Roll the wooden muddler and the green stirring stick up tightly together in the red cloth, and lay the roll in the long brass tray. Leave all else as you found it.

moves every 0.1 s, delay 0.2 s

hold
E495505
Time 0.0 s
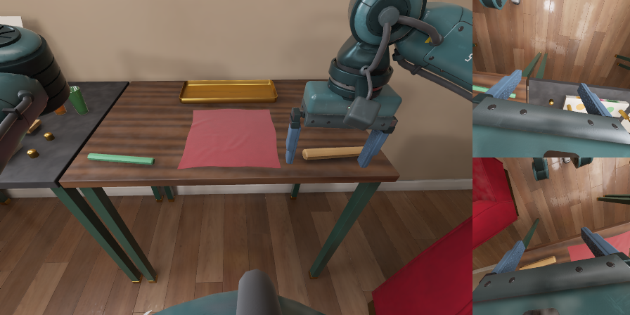C543 R537570319499600501400499508110e603542293 L362574320500600500400500507110e435531314 E504543

E486516
E481523
E484519
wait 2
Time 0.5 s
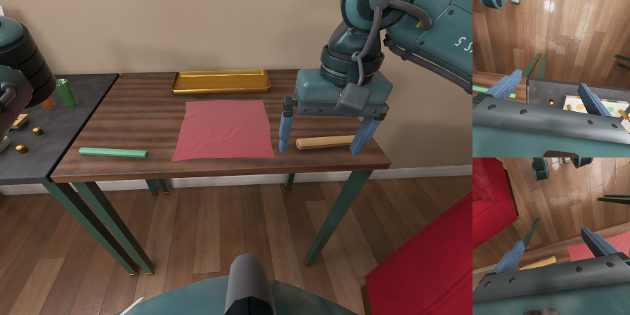C546 R533569321499600501400499503110e600540297 L358573315500600500400500503110e432530312 E502546

hold
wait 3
B501500500
B507501501
B518502502
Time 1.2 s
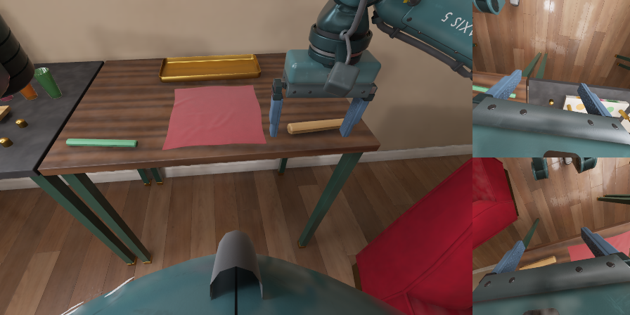C548 R531568322499600501400499500110e598540301 L356573310500600500400500500110e429529310 E500548

B531504504
B543505505
B551507507
B558508508
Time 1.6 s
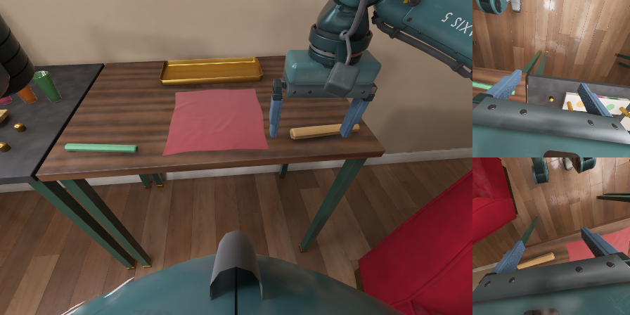C548 R530568322499600501400499500110e598540301 L356572310500600500400500499110e429529310 E500548

B561508508
B562508507
B560507507
B555507507
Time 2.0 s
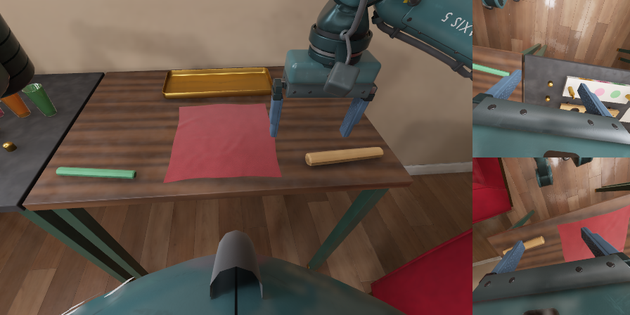C548 R531568322499600501400499500110e598540301 L356573310500600500400500500110e429529310 E500548

B547506507
B538505505
B526503503
B513502502
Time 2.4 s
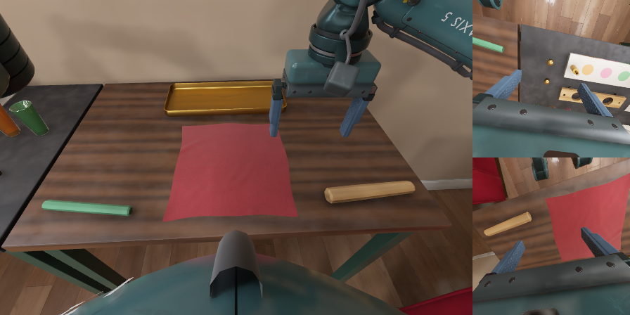C548 R531568322499600500400499500110e598540300 L356573310500600500400500500110e429529309 E500548

hold
hold
hold
hold
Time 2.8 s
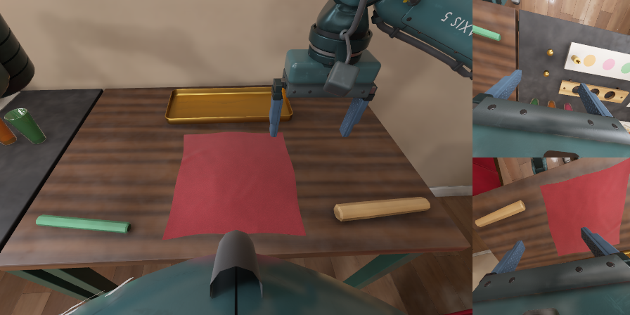C548 R531568322499600500400499500110e598540301 L356573310500600500400500500110e429529310 E500548

hold
hold
hold
L501499498499500500500
L502498494496501500500
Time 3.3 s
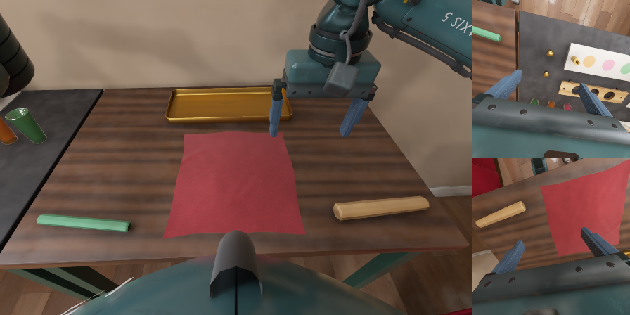C548 R531568322499600501400499500110e598540301 L356573310500600500400500499110e429529310 E500548

L503496488492502501500
L505493482487502501500e506501501
L507489477484503501500
L508484473480503501500
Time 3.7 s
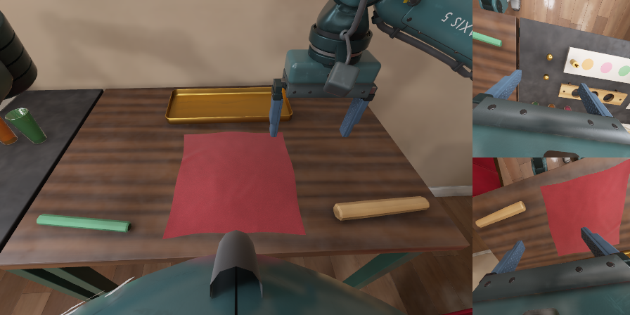C548 R531568322499600501400499500110e598540301 L356572308499600494400499501110e430530310 E500548

L510479469477502501500e509506502
L513472467474502501500e512504502
L516465466472501501500e513505502
L519458467470500501500e513508502
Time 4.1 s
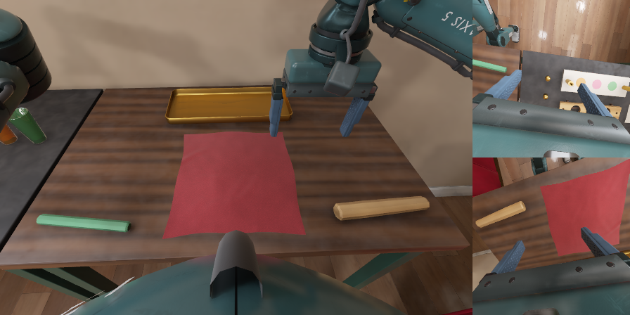C548 R531568322499600500400499500110e598540301 L360565296497594466400499505110e433532311 E500548

L523452469469498501500e513510502
L527447474469497501500e515507501
L531444479469495501500e514508501
L535442486470493502500e513508501
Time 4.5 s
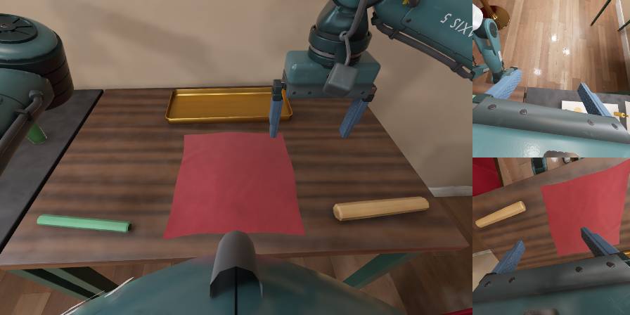C548 R531569322499600500400499500110e598540301 L368548282496571430400500506110e439535312 E500548

L538443491472491503500e514508500
L540446497473490503500e515509499
L541450502476490503500e513509499
L541455506479489503500e512508499
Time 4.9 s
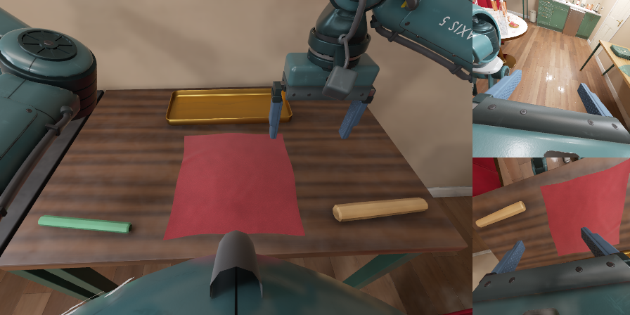C548 R531569322499600501400499500110e598540301 L383523275502535406400497497110e446538312 E500548

L539462508482489504500e511505499
L535469509485491504500
L530476509487492503500
L525483508490493503500
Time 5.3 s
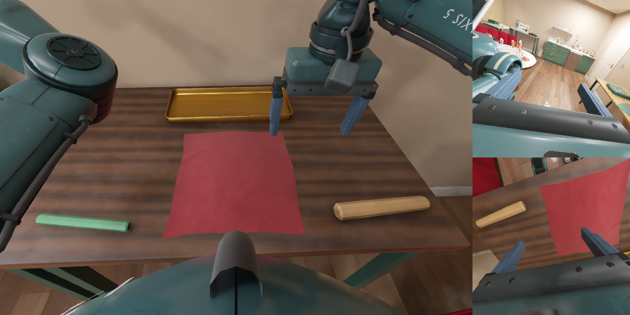C548 R530568322499600501400499500110e598540301 L402502278517502401402488483110e453541311 E500548

L518488506493495502500
L510493504496497501500
L504497502
hold
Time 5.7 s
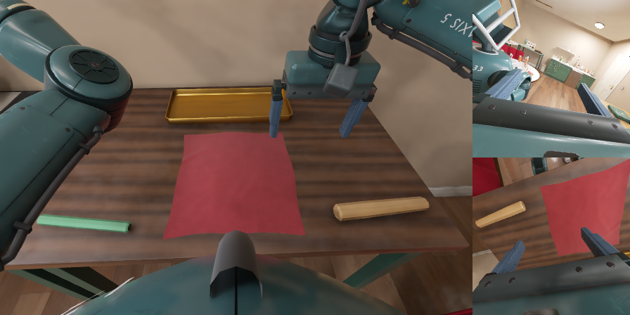C548 R531569322499600500400499500110e598540301 L411495280525491404404482477110e454543311 E500548

hold
hold
hold
L499500499
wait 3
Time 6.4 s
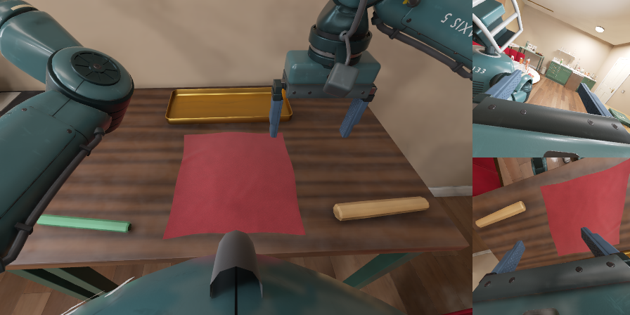C548 R531569322499600501400499500110e598540301 L412494281526489404405482476110e454543311 E500548

hold
L501498499500498500500
L504495496500495501500
L507492493500493501500e491502501
L510488491499490501500e484503502
L514486490499486502500e479504502
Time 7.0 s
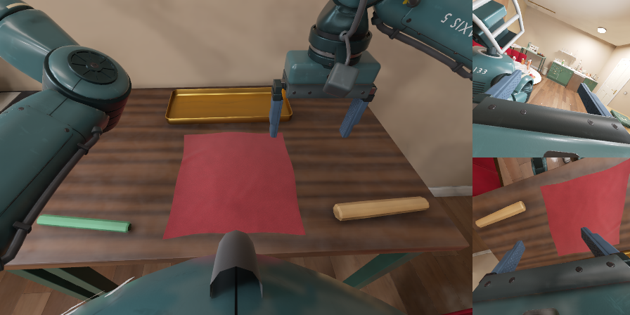C548 R531569322499600500400499500110e598540301 L412493280530490405406481473110e453543311 E500548

L520484490500483503500e476506501
L526484491501480503500e472508500
L531486494501477504500e468508499
L536489499502475505500e463510497
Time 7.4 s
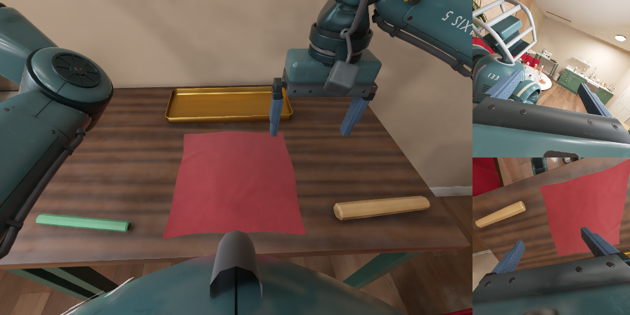C548 R531568322499600500400499500110e598540301 L419487276548490413413478455110e445544312 E500548

L542493505504474507500e461508495
L545500512506473509500e460510492
L547508521508472511500e455510488
L546518529510472513500e455510485
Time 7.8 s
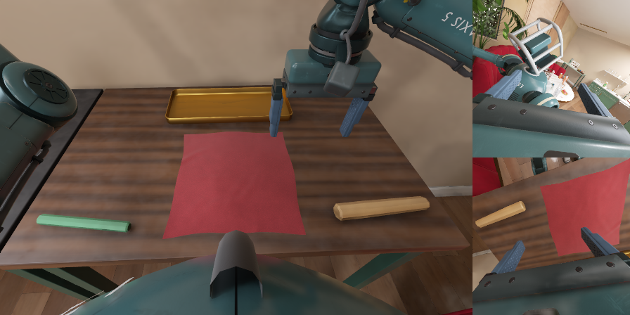C548 R531568322499600501400499500110e598540301 L434482275576499435437475427110e430547311 E500548

L542530536511473516500e454510481
L535541542512475519500e454509477
L526551546513477522500e455507474
L516561546513481524500e457506471
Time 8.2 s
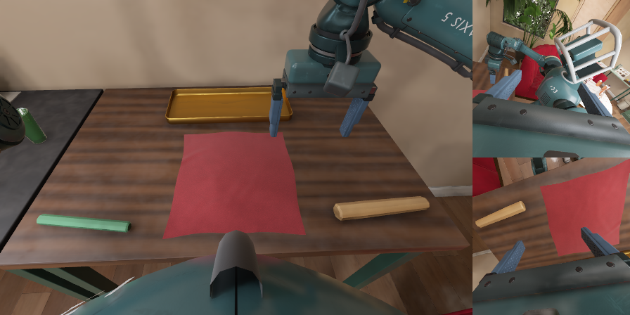C548 R531568322499600500400499500110e598540301 L454490286593523472476479405110e411552305 E500548

L505570544512484526500e458505467
L494576539510488528500e460502464
L483579532508492529500e464499463
L473580524506495530500e467497462
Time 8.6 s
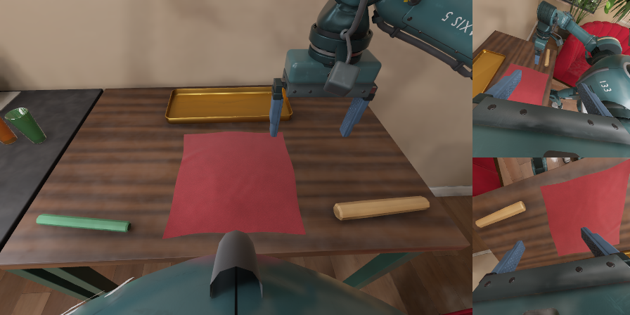C548 R531568322499600500400499500110e598540301 L462519308579560509512499401110e388554288 E500548

L466578515503499529500e470497462
L462573505501502527500e475494463
L459569497499504525500e479493464
L459561490497505522500e482492466
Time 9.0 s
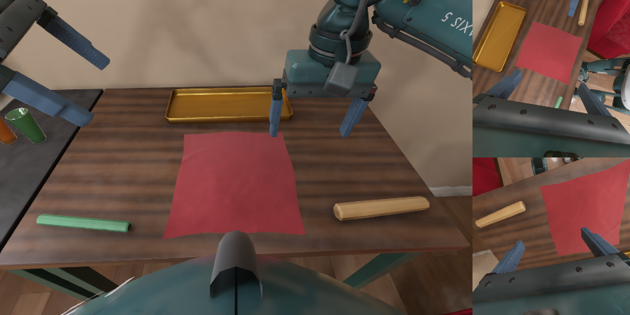C548 R531568322499600500400499500110e598540301 L453549317551584517515512402110e378553276 E500548

L461554484495506519500e486493469
L464545481495506517500e488492471
L468538480495506514500e491491475
L472531480494506512500
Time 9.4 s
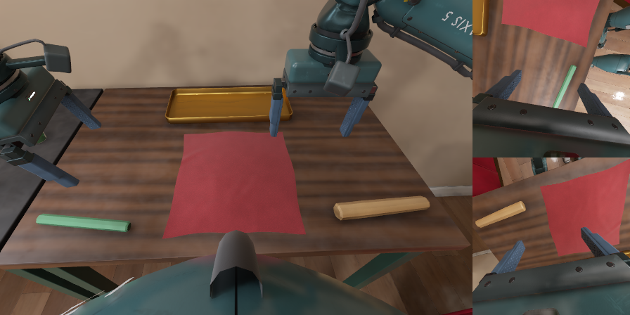C548 R531568322499600500400499500110e598540301 L435577313521597511503511401110e370551261 E500548

L477524482495505509500
L483517486496504506500
L489511489497502504500
L494505495498501502500
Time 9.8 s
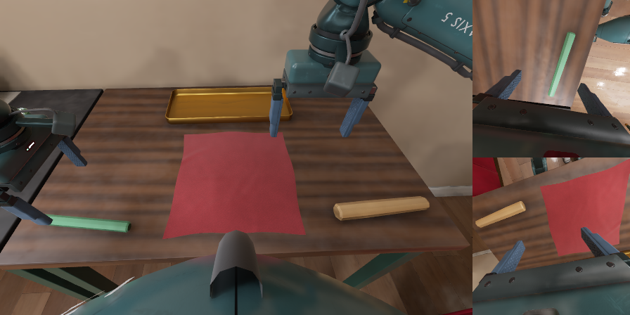C548 R531568322499600500400499500110e598540301 L423591305504600503493503400110e367548251 E500548

L498502498
hold
hold
hold
